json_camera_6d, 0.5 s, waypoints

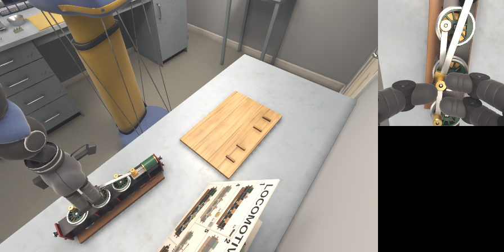R -275 182 526, 5 62 79, 66 57 -49, 4, tips 0 -16 158, 15 13 160, -15 9 159. Camera 633, -3 -61 -79
{"arm": {"position": [-0.275, 0.182, 0.526], "rotation": [0.745, -0.545, 0.384, 0.665, 0.568, -0.485], "gripper": 0.004, "thumb": [0.000, -0.016, 0.158], "index": [0.015, 0.013, 0.160], "middle": [-0.015, 0.009, 0.159]}}

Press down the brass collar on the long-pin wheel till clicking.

{"arm": {"position": [-0.276, 0.180, 0.523], "rotation": [0.745, -0.545, 0.384, 0.665, 0.567, -0.485], "gripper": 0.000, "thumb": [0.000, -0.012, 0.157], "index": [0.015, 0.009, 0.159], "middle": [-0.015, 0.009, 0.159]}}
